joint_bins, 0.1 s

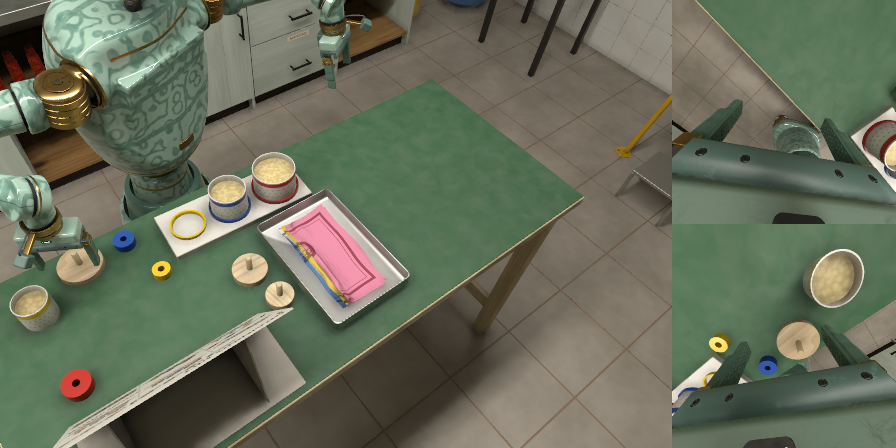R joints 88 116 -77 133 -118 107 -145, 257 -478 964, -1 0 -100, -79 -62 1, 99. L joints 83 67 -55 121 132 -131 -73, 450 329 1016, 18 3 -98, 17 -99 0, 110. Torso joints 272. Base. Camera 997 -743 1905, -26 54 -80, 87 49 5

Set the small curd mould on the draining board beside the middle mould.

126 132 127 123 129 124 121 229 128 128 128 128 128 128 128 255 128 128 128 128
